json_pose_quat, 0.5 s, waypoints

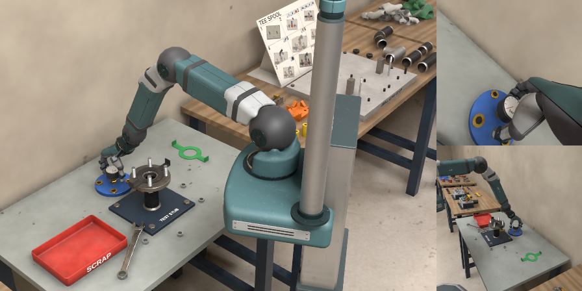R 627 -305 51, -1 0 -100, 87 -49 -1, 67, tips 15 6 124, 22 88 125, 4 88 125. Base. Camera -112 1333 1333, 19 -81 -55, -97 -23 0
{"arm": {"position": [0.627, -0.305, 0.051], "rotation": [0.005, -0.864, -0.504, 0.004], "gripper": 0.067, "thumb": [0.015, 0.006, 0.124], "index": [0.022, 0.088, 0.125], "middle": [0.004, 0.088, 0.125]}, "base": [0.000, 0.000, 0.000]}

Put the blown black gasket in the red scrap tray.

{"arm": {"position": [0.619, -0.304, 0.094], "rotation": [0.006, -0.864, -0.504, 0.004], "gripper": 0.066}}
